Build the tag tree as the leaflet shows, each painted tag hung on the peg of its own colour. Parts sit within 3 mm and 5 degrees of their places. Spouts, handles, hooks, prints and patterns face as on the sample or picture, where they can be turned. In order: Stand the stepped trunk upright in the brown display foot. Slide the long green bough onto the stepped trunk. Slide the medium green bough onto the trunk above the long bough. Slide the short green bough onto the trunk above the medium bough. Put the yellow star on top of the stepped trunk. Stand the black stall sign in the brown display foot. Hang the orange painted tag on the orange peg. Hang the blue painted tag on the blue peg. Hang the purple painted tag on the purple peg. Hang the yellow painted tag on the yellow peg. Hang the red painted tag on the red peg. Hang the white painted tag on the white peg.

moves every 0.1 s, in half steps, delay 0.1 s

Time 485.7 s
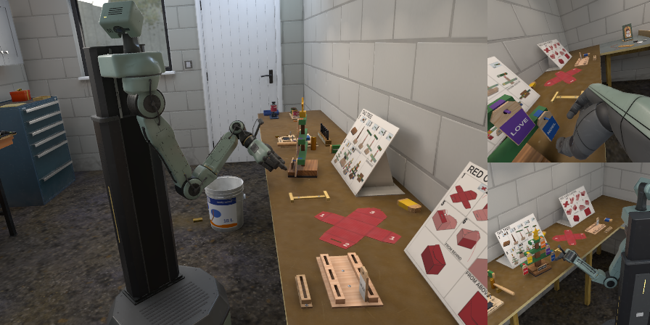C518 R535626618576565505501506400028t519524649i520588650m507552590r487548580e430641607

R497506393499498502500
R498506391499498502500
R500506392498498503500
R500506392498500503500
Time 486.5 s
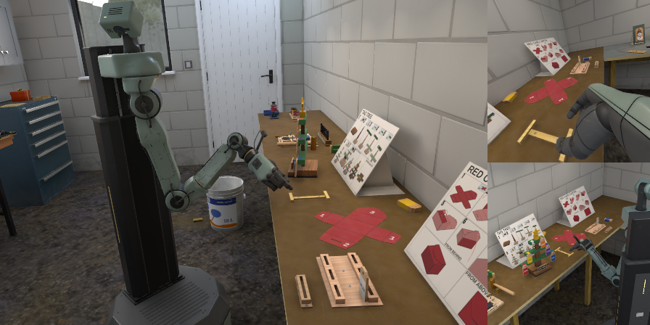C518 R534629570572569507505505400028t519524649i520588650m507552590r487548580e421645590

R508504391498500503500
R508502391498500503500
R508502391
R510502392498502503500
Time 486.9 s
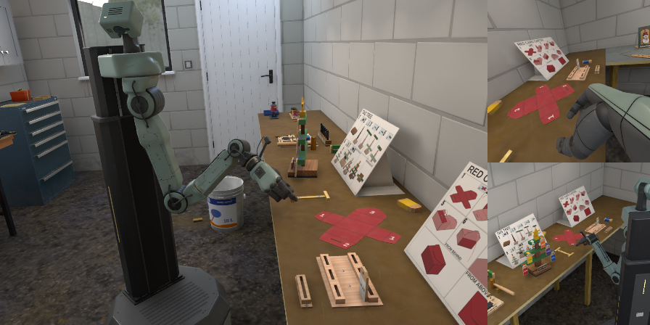C518 R536630546570571507507504400028t519524649i520588650m507552590r487548580e424645585

R510500392
R511502390498500503500
R513502392
R513500392
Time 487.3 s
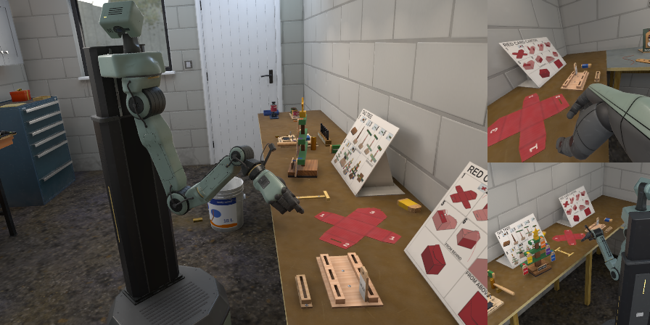C518 R538631523569572507507503400028t519524649i520588650m507552590r487548580e430642577

R513498392497502500500
R513498392
R514498393
R516498391
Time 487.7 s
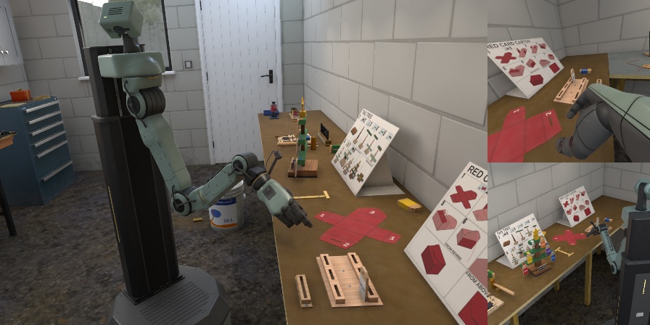C518 R540630499568573506507502400028t519524649i520588650m507552590r487548580e437639566

R516498391
R516498391498502499500
R517496392498502496500
R517496392498502496500
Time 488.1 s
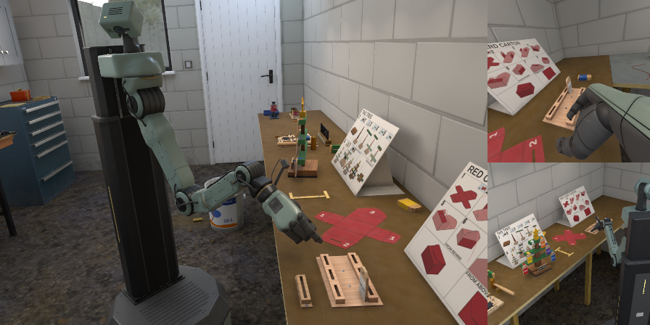C518 R543630475568573506507502400028t519524649i520588650m507552590r487548580e443632553

R516496394498504496500
R516496394499504494500
R519496393499504492500
R518496395499504492500
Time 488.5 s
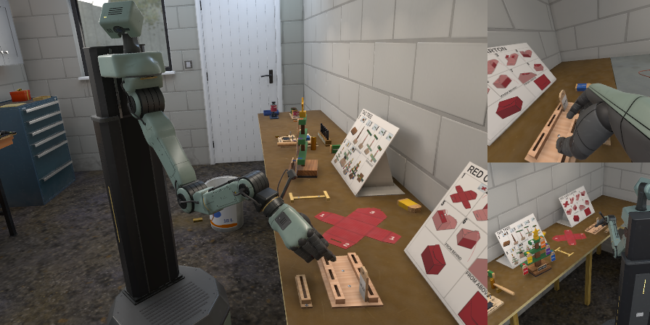C518 R547629451571570505506501400028t519524649i520588650m507552590r487548580e448622539

R516496408499506492500
R513496426499506492500
R512498452
R508498471500502497500
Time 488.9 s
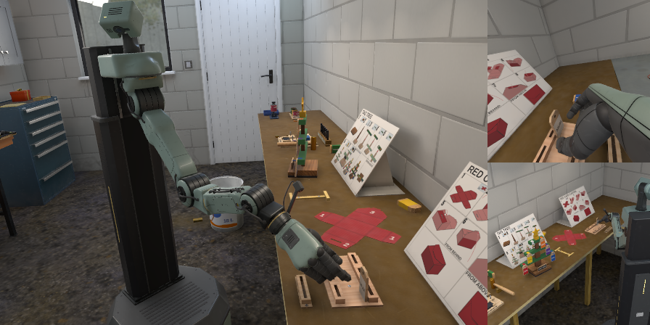C518 R550628431575566503504500400028t519524649i520588650m507552590r487548580e451611527

R506500487
hold
hold
hold
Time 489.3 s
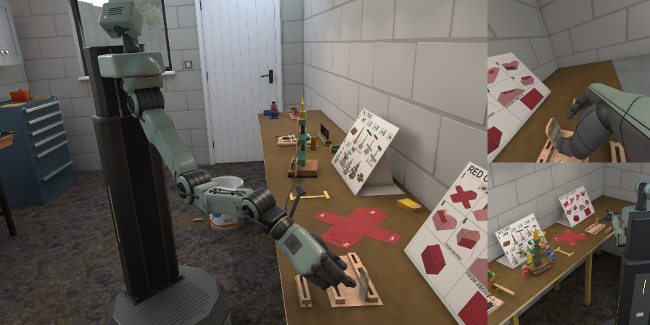C518 R551628427576565502503500400028t519524649i520588650m507552590r487548580e452607524

hold
hold
R502500501
hold
R502500501
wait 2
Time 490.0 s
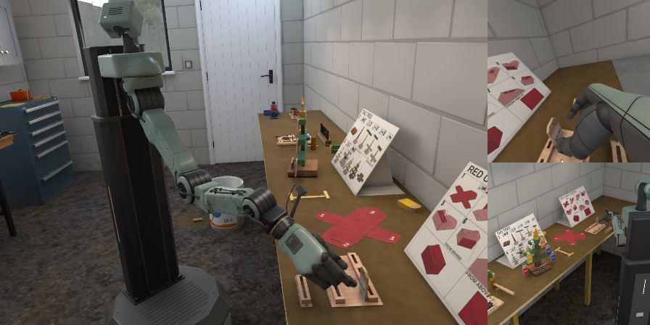C518 R551628427576565502503500400028t519524649i520588650m507552590r487548580e453607524

hold
R508506499
R518514498
R532526500
R539532500
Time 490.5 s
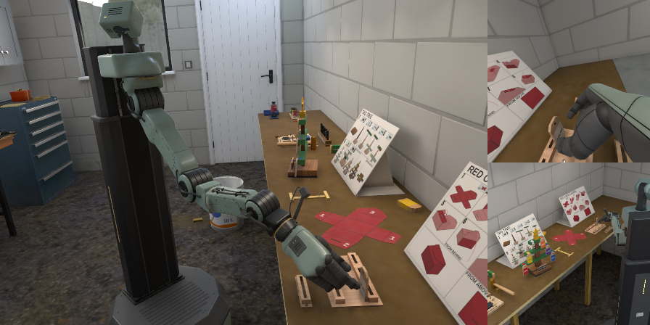C518 R554631427576565502503500400028t519524649i520588650m507552590r487548580e454606524

R533528501498502499500
R522518501
R509508501
R502502501500500500500
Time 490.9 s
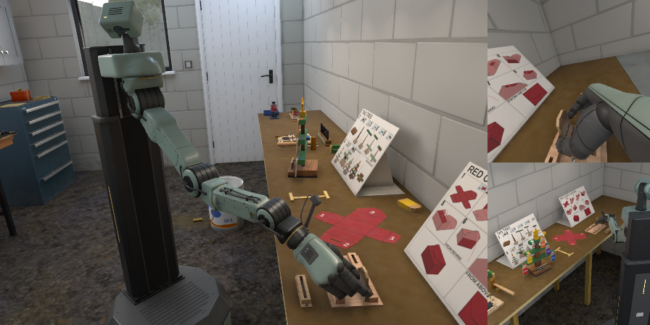C518 R561636427577564502502500400028t519524649i520588650m507552590r487548580e458601523

R500500500
Rt500503500i499498500
Rt500506500i500495500
Ri500495500
Rt500505500i500494500
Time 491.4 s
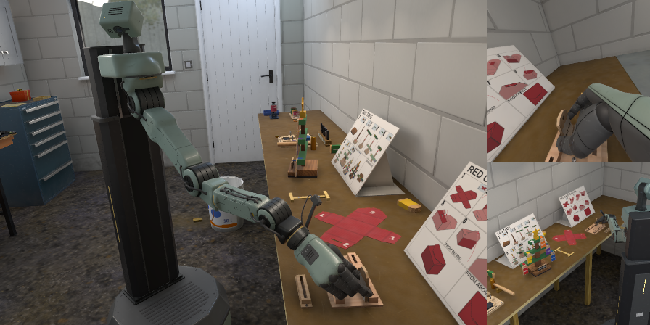C518 R561636427577564502502500400023t519527649i520586650m507552590r487548580e458601523

Rt500501499i500497499
Rt501506498i501492498m500500498r500500498
Rt501511497i502488497m501500496r500500496
Rt501513498i501488498
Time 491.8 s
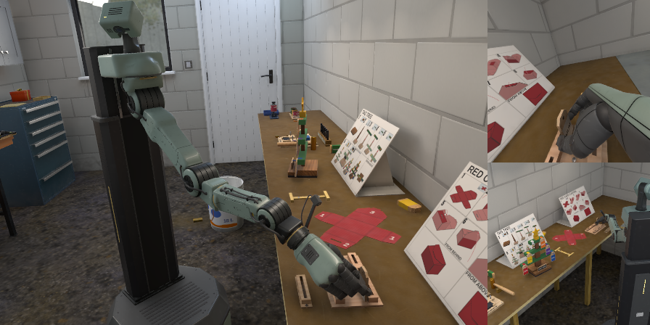C518 R561636427577564502502500400021t519528648i520584650m508552589r487548579e458601523

Rm500500496r500500496
R500494500m500500496r500500497
R500488500m500500496r500500497
R500480500i502488497m500500496r500501497
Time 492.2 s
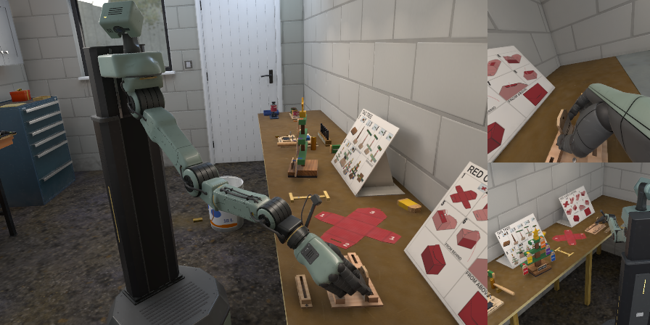C518 R561635427577564502502500400020t520529648i520584650m508553583r487548574e458601523

R500474500
R500476500m500500496r500501497
R499486502
R500492503m500500497r500501497
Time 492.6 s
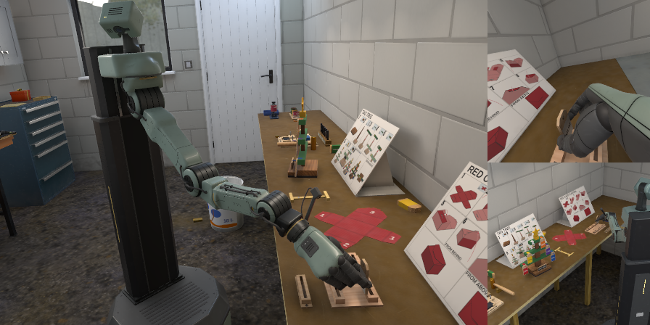C518 R561630427577564501502500400020t520529649i520584650m508553579r487550570e458601523

R502498501m500501498
R500500500
Rm500501499r500501499
hold
R499496502
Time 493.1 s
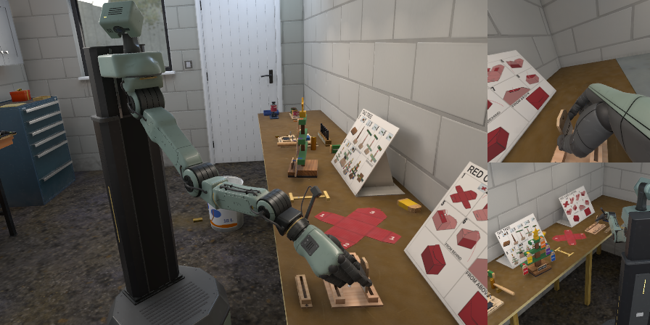C518 R561630428577564502502500400021t520529649i520584650m508554576r487551568e458601523

R498494506
R497492508
R497494505
R498496503
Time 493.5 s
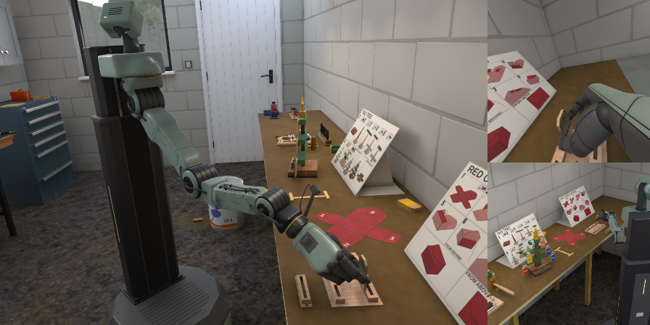C518 R560629429577564501502500400021t520529649i520584650m508554576r487551568e458602524

hold
hold
hold
R500496500
R500490500
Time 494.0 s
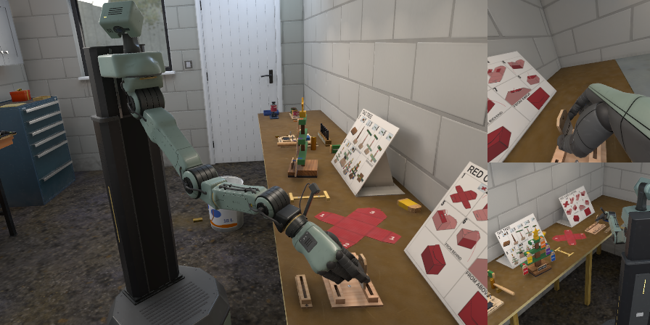C518 R560628429577564502502500400021t520529649i520584650m508554576r487551568e458603524

R500482500e500484500
R500474500e500470500
R500466500e500462500
R500460500e500460500
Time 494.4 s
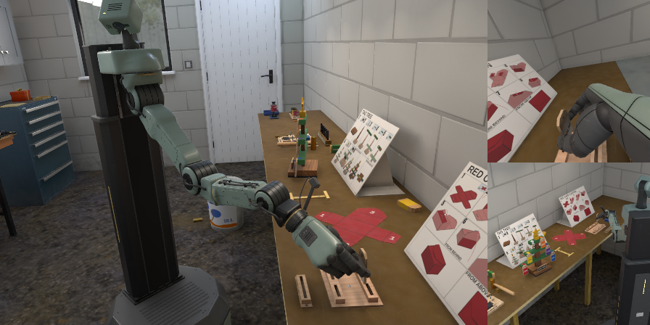C518 R560624429577564502502500400021t520529649i520584650m508554576r487551568e458600524

R500452500e501458498
R500448500e501458498
R500452500e500458500
R500458500e500458500
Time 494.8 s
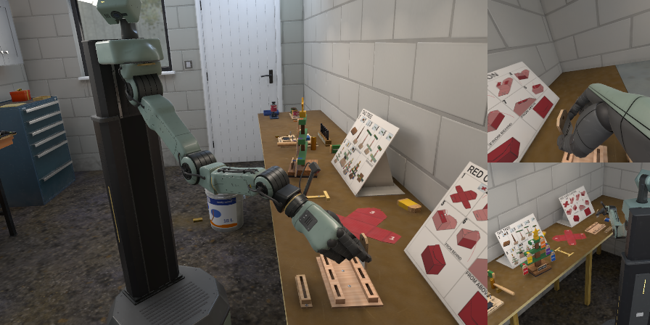C518 R560613429577564502502500400021t520529649i520584650m508554576r487551568e458591524

R500462500e500458500
R500460500e500460500
R500460500e500462500
R500462500e500462500
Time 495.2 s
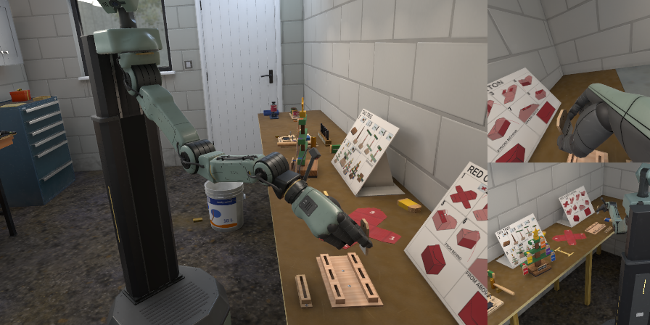C518 R560604429577564502502500400021t520529649i520584650m508554576r487551568e458581524

R500460500e500460500
R500460500e500460500
R499462502e500462500
R499460502e500460500
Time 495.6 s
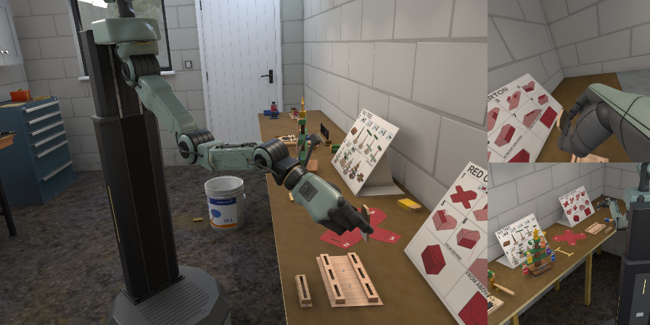C518 R560595429577564502502500400021t520529649i520584650m508554576r487551568e458573524

R500456500e500458500
R500458500e500458500
R500460500e500458500
R500462500e500458500
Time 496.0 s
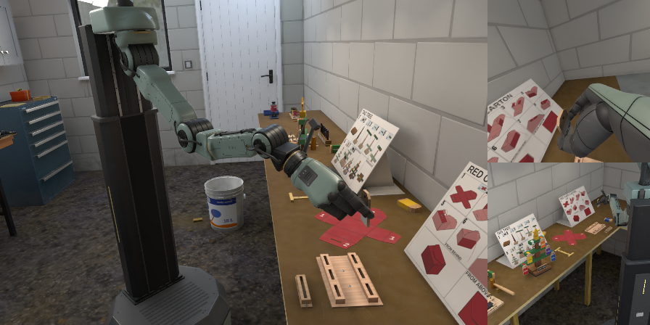C518 R560586429577564502502500400021t520529649i520584650m508554576r487551568e458564524

R500460500e500458500
R500456500e500458500
R500456500e500458500
R500458500e500458500
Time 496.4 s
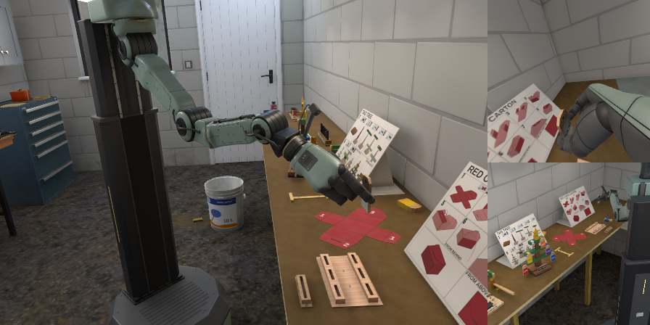C518 R560577429577564502502500400021t520529649i520584650m508554576r487551568e458555524

R500460500e500458500
R500458500e500458500
R500458500e500458500
R500458500e500458500
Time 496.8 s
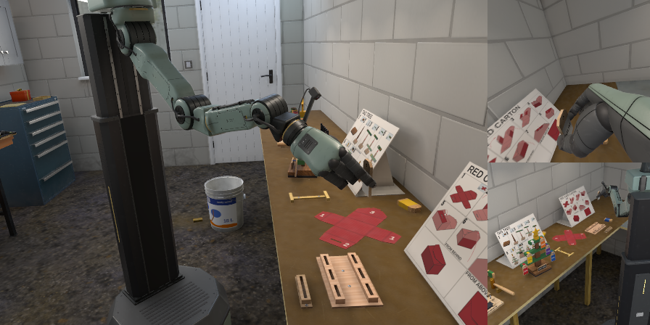C518 R560568429577564502502500400021t520529649i520584650m508554576r487551568e458545524

R500460500e500460500
R500466500e500462500
R500474500e499464502
R500484500e499476502
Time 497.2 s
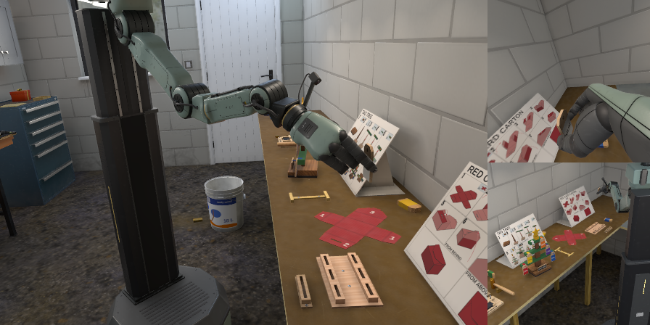C518 R560560429577564502502500400021t520529649i520584650m508554576r487551568e458536524

hold
R499500502
R500498500
hold
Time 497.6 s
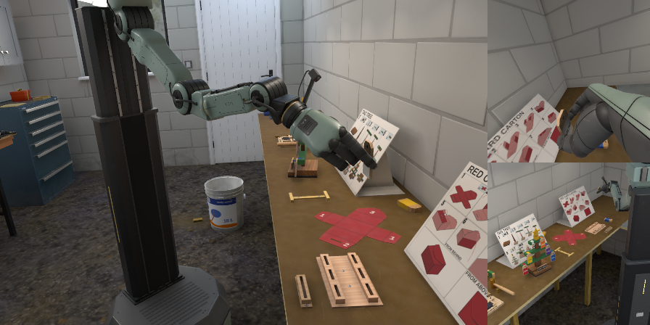C518 R560559429577564502502500400021t520529649i520584650m508554576r487551568e458533524

hold
R494496508
R488496521
R481494541
R474494558
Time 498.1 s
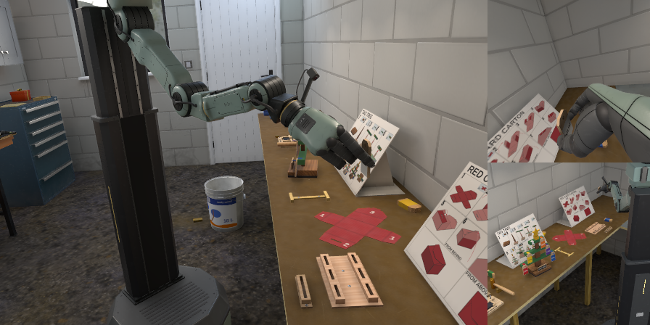C518 R559558431577564501502500400021t520529649i520584650m508554576r487551568e456536526

R468492573
R467494582
R467496589
R466498596
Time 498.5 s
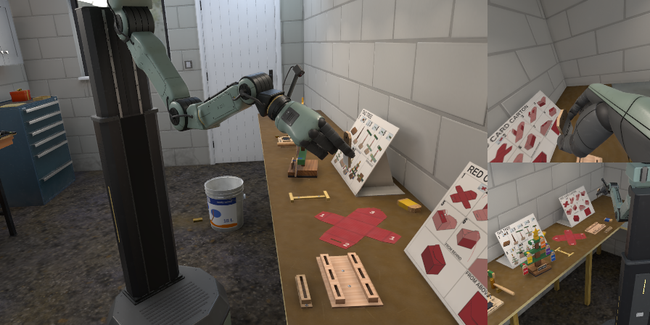C518 R552557446577564501502499400021t520529649i520584650m508554576r487551568e450550537

R466500603
R467502606502500501500
R470502606502502501500
R472504605502502501500
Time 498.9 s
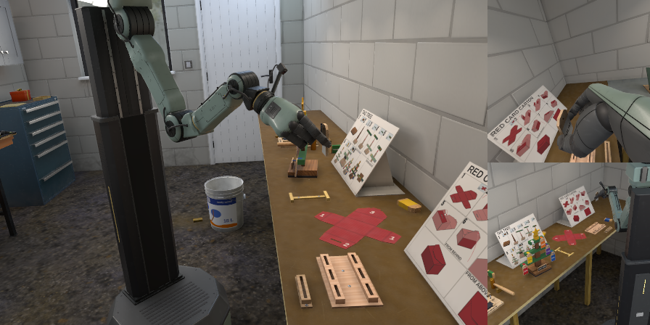C518 R544557467577564500501499400021t520529649i520584650m508554576r487551568e442562551

R474506606502502501500t502513497i501489498
R476508608
R477508609502502501500
R479508610
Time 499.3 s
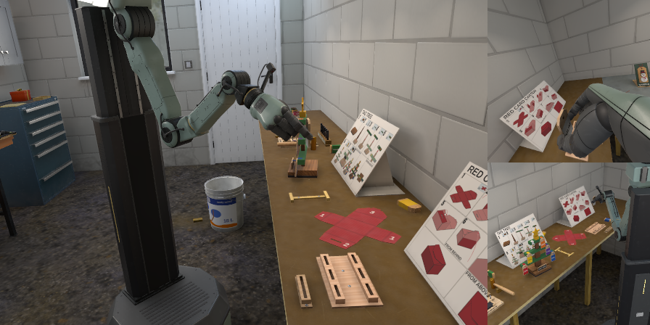C518 R538558490576565499498500400021t520529648i520584650m508554576r487551568e434570566

R480510608502502501500
R482512609
R482512609500500503500
R484512609500502503500
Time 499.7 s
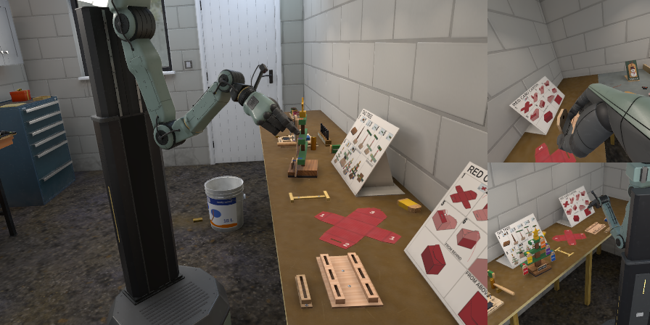C518 R533560514576565497496500400021t520529648i520584650m508554576r487551568e424575578

R487514608502502501500
R489516610502502501500
R489516610t500511498
R491516611502500501500
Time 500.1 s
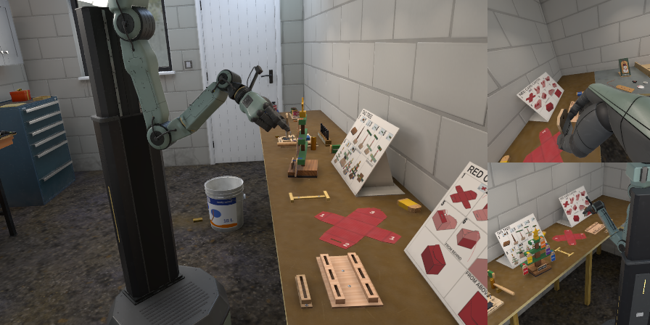C518 R529562534575566495494500400021t520529648i520584650m508554576r487551568e416576586

R493516610502502501500
R493518610500502503500
R496518610
R498518611503500502500
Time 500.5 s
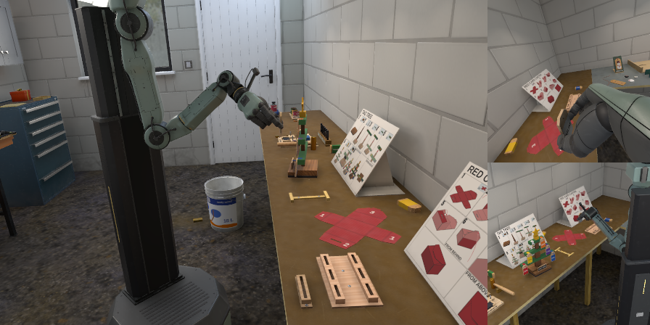C518 R526566561574567493491500400021t520529648i520584650m508554576r487551568e411577589

R501518610503502502500
R503520610500502503500
R505520611500502503500
R507520612
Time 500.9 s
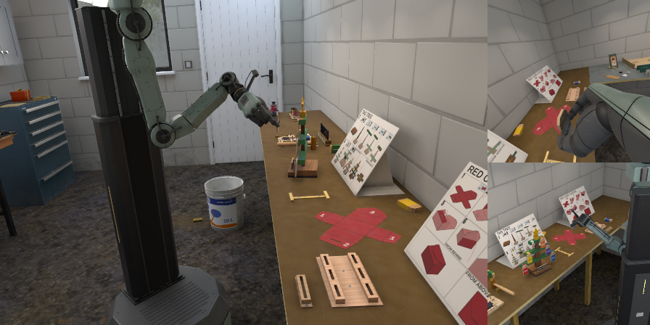C518 R526570585574567491489500401021t520529648i520584650m508554576r487551568e414577593

R509522612502502501500
R511522610502502504500
R513522610502502504500
R518522610
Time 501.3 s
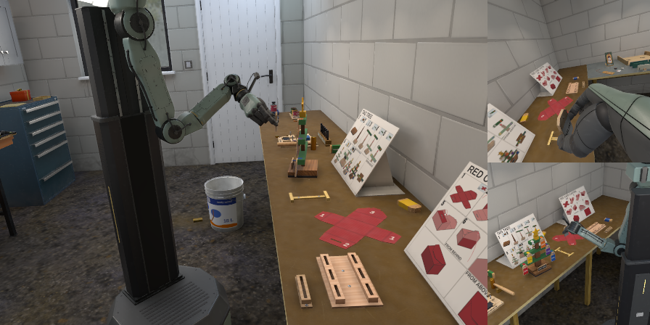C518 R527574608573568490486500401021t520529648i520584650m508554576r487551568e422575601

R522522608502502501500
R524522608500502503500
R530524607502502504500
R535524603502502504500
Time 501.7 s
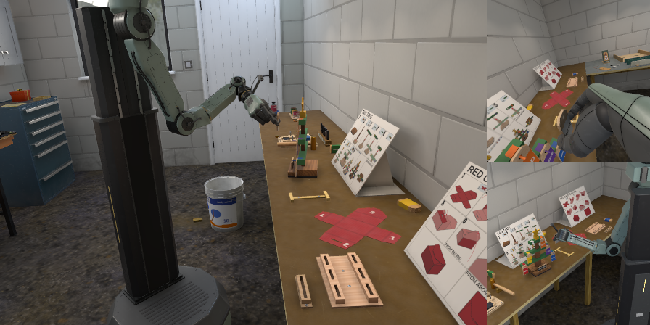C518 R531579632572568488483500401021t520529648i520584650m508554576r487551568e432570614

R538522595503502502500
R539520584502502501500
R540518572502502501500
R541518560
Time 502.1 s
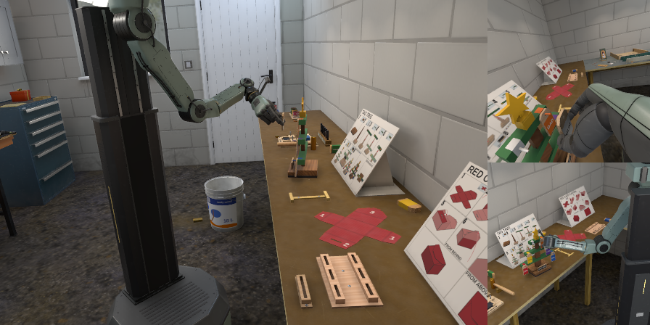C518 R539584652571569485480500402021t520529648i520584650m508554576r487551568e443560630

R542516552502500504500
R536512535502500504500
R528506512502500501500
R517504497
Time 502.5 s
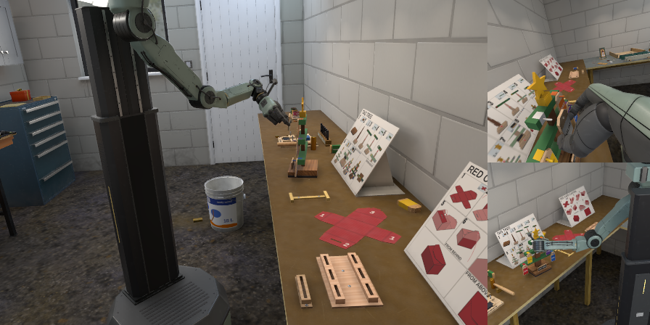C518 R547588664569570484478500402021t520529648i520584650m508554576r487551568e452548640

hold
hold
R499500502
hold
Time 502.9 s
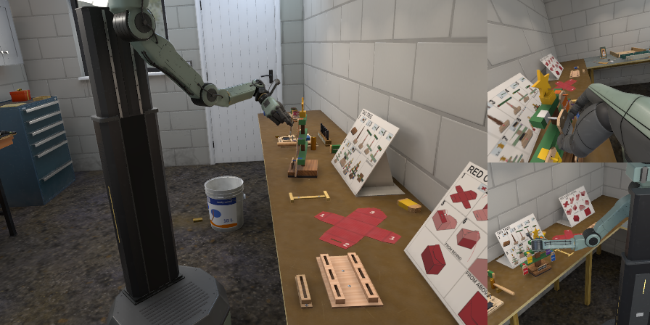C518 R549588663569570485479500402021t520529648i520584650m508554576r487551568e454547641

R504502501
R510504500498500499500
R514504498498500496500
R514502498498500496500
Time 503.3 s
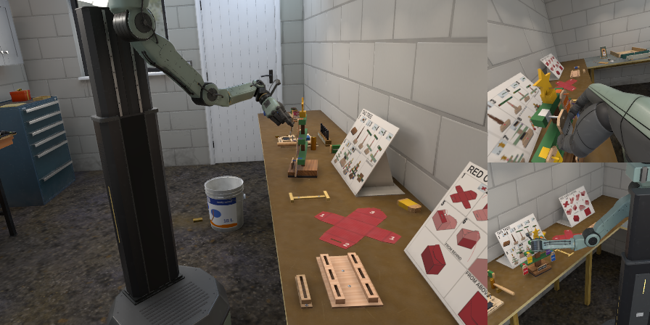C518 R550589663570570485479500402021t520529648i520584650m508554576r487551568e455546641

R515502496498500496500
R517502497499500494500
R516504494
R518502495500500497500
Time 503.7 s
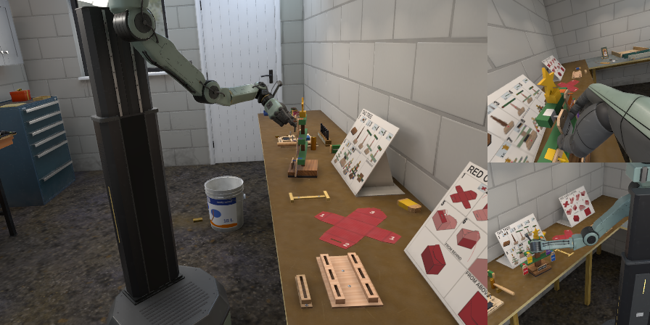C518 R554590663572567484479499402021t520529648i520584650m508554576r487551568e457544642

R517500497500500497500
R512500496500500497500
R507502497
R503500500
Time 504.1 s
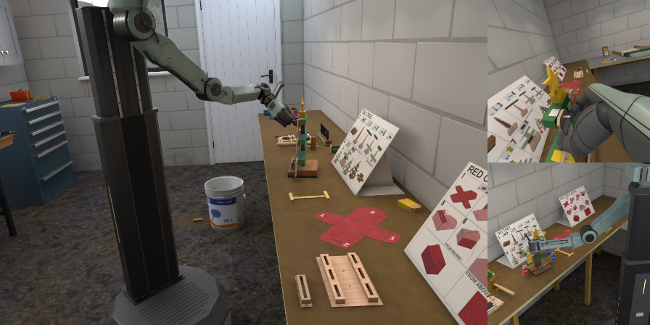C518 R558590662573566483479499402021t520529648i520584650m508554576r487551568e459542643

hold
hold
R500500500
hold
hold
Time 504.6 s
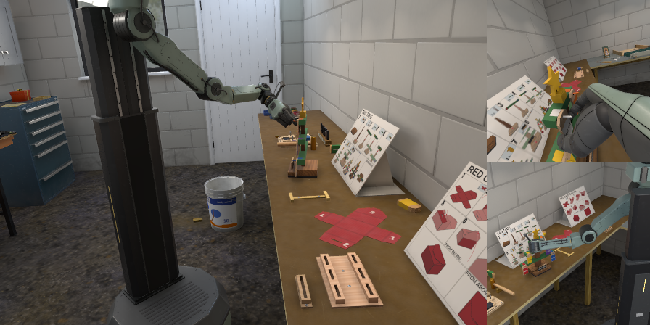C518 R558590662574566483479499402021t520529648i520584650m508554576r487551568e459542643

R500500497500502500500
hold
R501502498500502500500
hold
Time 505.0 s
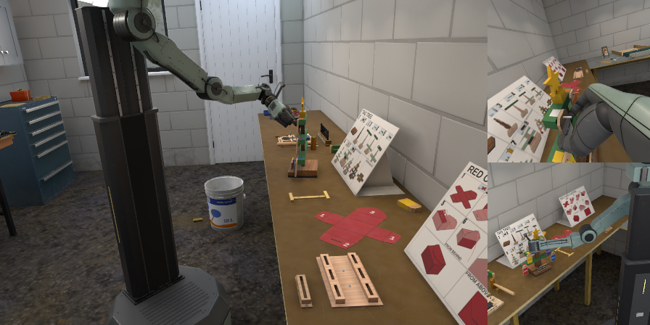C518 R558590662573566483478499403021t520529648i520584650m508554576r487551568e460541643

hold
R498500499
hold
hold
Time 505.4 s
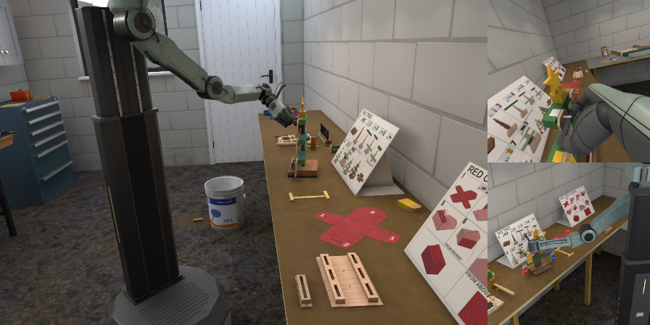C518 R558590661573566482477499403021t520529648i520584650m508554576r487551568e460541643

hold
hold
Rt500509498i502491498
Rt500503500i501497500
Rt500499500i500501500
